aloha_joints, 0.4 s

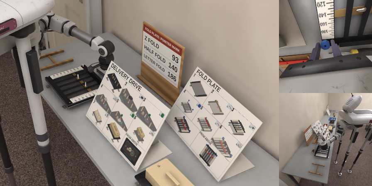R joints -39 86 105 127 103 81 -74, 575 -154 835, 0 0 -100, 28 96 0, 35. Torso joints 682. Base. Camera -598 -1050 1909, 69 41 -60, 53 -84 3
[-0.682, 1.494, 1.841, 2.223, 1.802, 1.406, -1.289, 0.32, 0.682, 0.000, 0.000, 0.000]

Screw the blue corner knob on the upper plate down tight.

[-0.704, 1.410, 1.800, 2.221, 1.838, 1.491, -2.189, 0.32, 0.682, 0.000, 0.000, 0.000]
